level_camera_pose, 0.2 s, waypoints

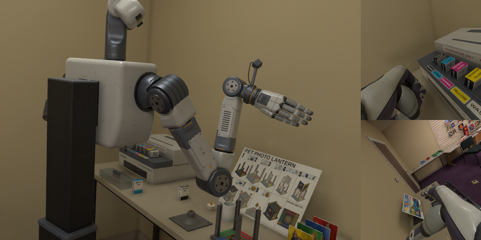R 388 108 1063, 93 36 10, 11 0 -99, 96, tips 15 -12 123, 21 106 124, 4 106 125, -13 107 122, -28 104 102. L -276 477 1860, 26 92 30, 42 17 -89, 0, tips 21 -44 81, 18 -48 125, 6 -43 74, -10 -40 66, -22 -39 60. Base. Camera 632, 1 15 99, 100 -7 0
R597527516593536510511500401096t500500500i500500500m500500500r500500500l500500500 L431619715526592530542517411000t500500500i500500500m500500500r500500500l500500500 B500500500

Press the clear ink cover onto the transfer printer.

L423627692539586532559504419000i500501499
